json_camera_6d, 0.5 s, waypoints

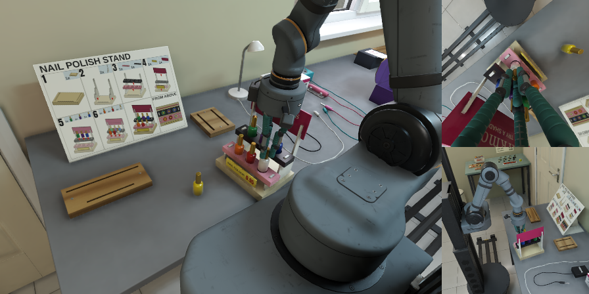R 120 12 709, -8 76 64, -74 39 -55, 13. Base. Camera 582, 8 -77 -64
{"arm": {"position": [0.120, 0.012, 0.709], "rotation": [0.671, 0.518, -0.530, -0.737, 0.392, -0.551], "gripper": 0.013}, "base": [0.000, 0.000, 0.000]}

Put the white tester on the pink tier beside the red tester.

{"arm": {"position": [0.120, 0.017, 0.713], "rotation": [0.671, 0.518, -0.530, -0.737, 0.391, -0.550], "gripper": 0.006}, "base": [0.000, 0.000, 0.000]}
